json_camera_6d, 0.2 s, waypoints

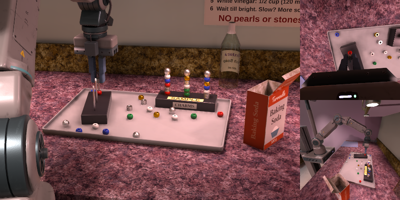R -146 -62 1217, 2 93 38, 97 8 -22, 14. Base. Camera 494, -1 -92 -39
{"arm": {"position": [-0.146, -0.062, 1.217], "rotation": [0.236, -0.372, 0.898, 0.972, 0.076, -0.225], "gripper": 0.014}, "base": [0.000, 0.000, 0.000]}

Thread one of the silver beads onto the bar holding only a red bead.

{"arm": {"position": [-0.146, -0.046, 1.224], "rotation": [0.237, -0.374, 0.897, 0.971, 0.076, -0.225], "gripper": 0.009}, "base": [0.000, 0.000, 0.000]}
